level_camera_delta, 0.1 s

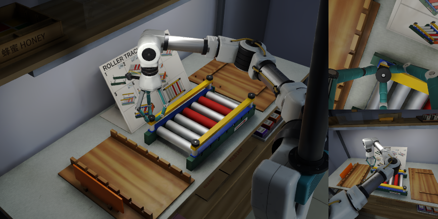R -57 878 1094, 0 100 0, 75 0 67, 24, tips 0 -18 199, 16 9 199, -16 9 199. Base. Camera 1815, -1 61 79, 100 1 0

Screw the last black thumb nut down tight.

R500500500500572500485t500507498i492495497m509495497 B500500500
